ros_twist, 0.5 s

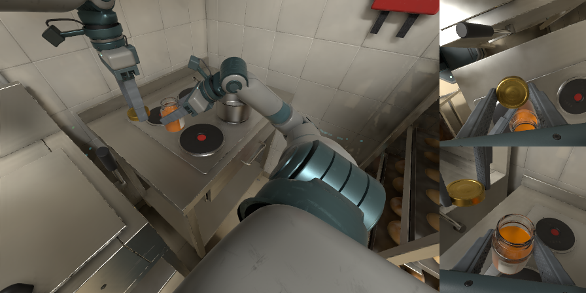R 535 -338 146, 73 35 -58, 43 -90 0, 69. L 538 -240 210, 0 0 -100, 98 -21 0, 60. Camera 105 -67 492, 43 -54 -73, -78 -62 0

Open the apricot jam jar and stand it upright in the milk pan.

right_twist: {linear: {x: -0.020, y: -0.232, z: 0.077}, angular: {x: 0.00, y: 0.00, z: -0.57}}
right_gripper: {position: 0.051}
left_twist: {linear: {x: -0.055, y: -0.001, z: -0.179}, angular: {x: 0.00, y: 0.00, z: 0.00}}
left_gripper: {position: 0.039}
